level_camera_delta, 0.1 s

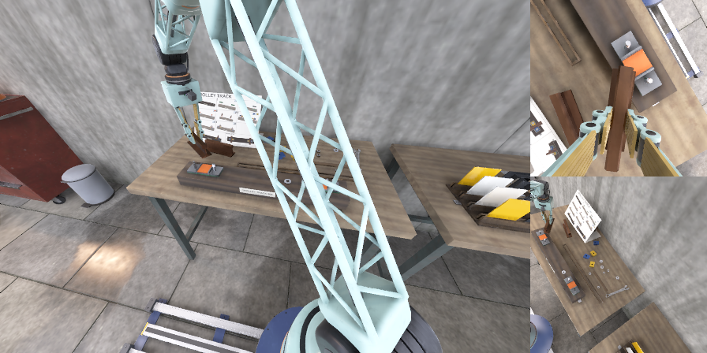R -327 416 747, 0 100 1, -77 0 -63, 24. Base. Head -20 42. Camera 597, 0 67 75, 100 0 0

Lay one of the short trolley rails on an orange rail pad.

R517486460498537500477 B500500500
